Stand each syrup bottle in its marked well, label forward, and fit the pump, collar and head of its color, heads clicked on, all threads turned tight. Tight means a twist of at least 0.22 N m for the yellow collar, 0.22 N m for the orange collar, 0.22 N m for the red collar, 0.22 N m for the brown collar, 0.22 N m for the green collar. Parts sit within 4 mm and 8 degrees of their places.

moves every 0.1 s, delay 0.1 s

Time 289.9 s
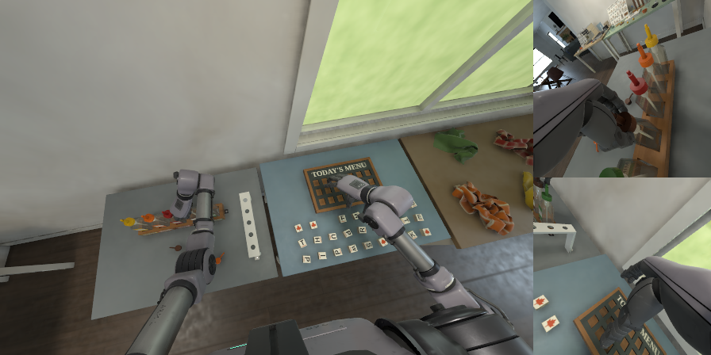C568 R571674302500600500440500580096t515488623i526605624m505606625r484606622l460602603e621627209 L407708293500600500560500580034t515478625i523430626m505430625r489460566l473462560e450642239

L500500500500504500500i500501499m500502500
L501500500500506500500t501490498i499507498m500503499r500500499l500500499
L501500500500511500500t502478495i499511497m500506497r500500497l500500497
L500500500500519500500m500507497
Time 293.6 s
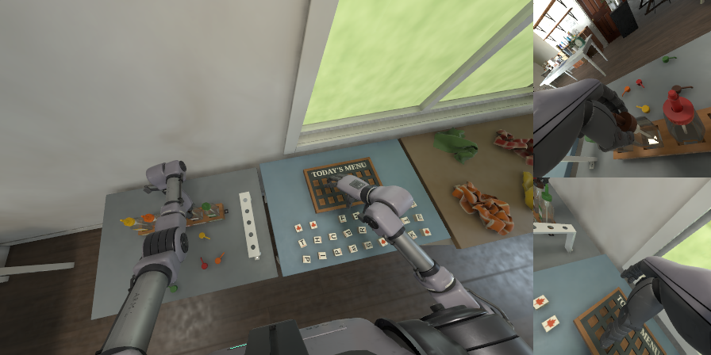C568 R571674302500600500440500580096t515488623i526605624m505606625r484606622l460602603e621627209 L407709293500600500446499584034t515478624i523429626m505430625r488457556l472460551e432631252

L500500500500453500500t500500499
L499500500500444500500t500502500i500497500m500497500
L500500499500441499500t501504500i501494500m500495500r500501503l500501502
L500500499501442499500m500496500r500502506l500501504
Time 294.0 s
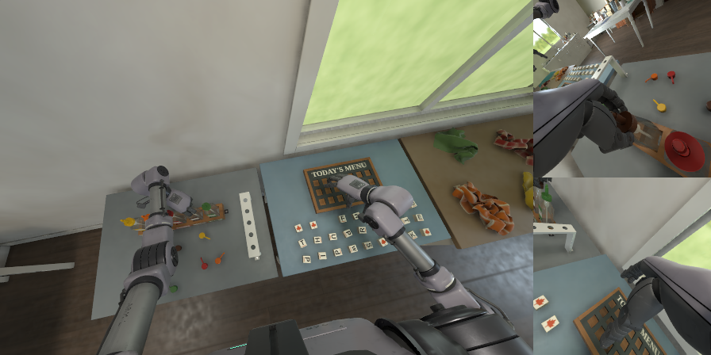C568 R571674302500600500440500580096t515488623i526605624m505606625r484606622l460602603e621627209 L407709293499600499404499528039t515480624i523426626m505427625r488458556l472461551e423637238

L500500500501442499500t500501500i500498499r500503506l500501505
L500500500501441499500m500499500r500501506l500501505
L501500500501442499500i500501500r500500504l500501504
L501500499501442499500r500500503l500501503
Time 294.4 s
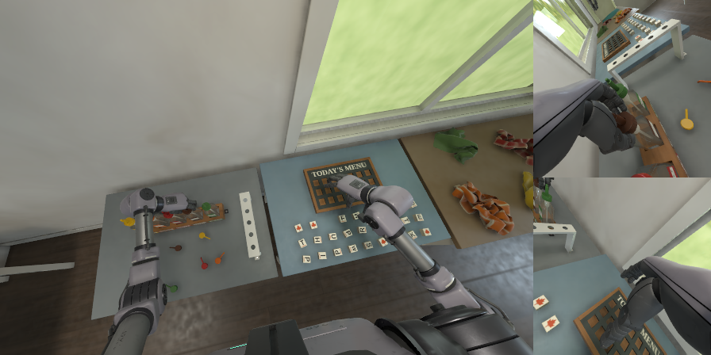C568 R571674302500600500440500580096t515488623i526605624m505606625r484606622l460602603e621627210 L407709293499600499415499448042t515482624i523424625m505425625r489460564l473462558e418645213

L500500499501442500500
L500500500502442500500r500500501
L501500501502443501500
L501500501501442501500
